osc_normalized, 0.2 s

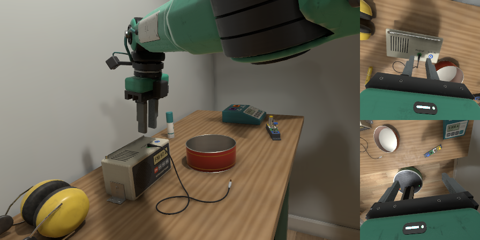R 547 -336 388, 0 0 -100, 0 -100 0, 110. L 788 -2 143, 13 0 -99, -2 -100 0, 30. Camera 422 496 325, 47 -84 -27, -88 -47 -7

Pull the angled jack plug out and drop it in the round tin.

[0.000, 0.000, 0.000, 0.000, 0.000, 0.000, -1.00, 0.003, -0.005, -0.024, 0.000, 0.000, 0.000, 0.45]
